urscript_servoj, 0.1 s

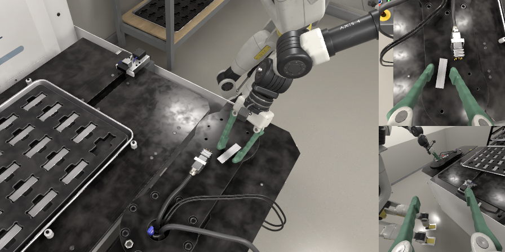R joints 75 49 -39 120 -63 24 -115, 447 -94 1147, -11 90 -42, 99 10 -4, 124. L joints 68 113 -74 130 -39 -26 -45, 347 648 981, 41 25 -88, 52 -85 0, 44. Torso joints 487. Camera 589 1128 1752, -15 -60 -79, -98 20 3
servoj([1.3005, 0.8613, -0.6796, 2.0972, -1.0967, 0.4213, -2.0107]) # right
rq_move(0) # right
servoj([1.1924, 1.9639, -1.2858, 2.2768, -0.6760, -0.4517, -0.7818]) # left
rq_move(164) # left
set_torso([0.487])

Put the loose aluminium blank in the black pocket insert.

rq_move(246) # left
